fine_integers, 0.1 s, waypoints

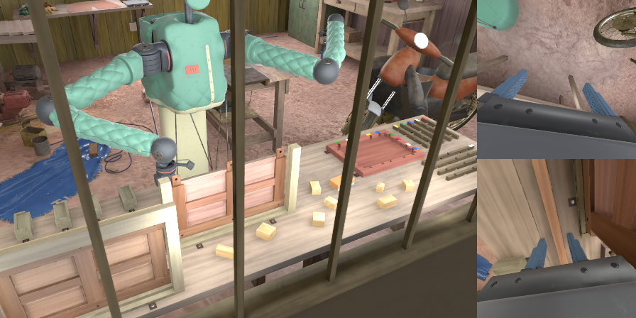R 765 -434 124, 0 0 -100, 100 -8 0, 40. L 247 766 283, 0 0 -100, 0 100 0, 110. Base. Camera 1906 -812 1038, -73 43 -54, 51 86 0
76526,-43433,12417,-23087,-21301,-44,4046,24693,76611,28301,-3,-31399,7,11000,0,0,0

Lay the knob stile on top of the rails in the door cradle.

76253,-44011,7915,-23103,-21393,25,4046,24683,76614,28348,0,-31406,15,11000,-29,4,3
